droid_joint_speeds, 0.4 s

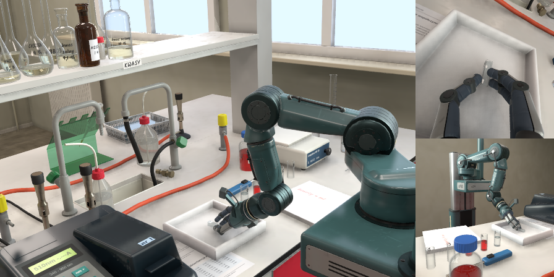R joints 44 -62 72 123 13 -69 72, 548 -21 28, 82 4 -58, 26 -91 31, 8, tips 0 -11 122, 10 10 123, -10 11 123. Torso joints 828. Camera -260 819 688, 66 -67 -33, -72 -69 -5

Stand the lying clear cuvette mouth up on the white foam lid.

[0.00, 0.00, -0.04, 0.03, 0.00, 0.01, 0.00, 1.00, 0.000, 0.015, -0.008, 0.000, -0.007, -0.006, 0.000, -0.009, -0.007, 0.000]
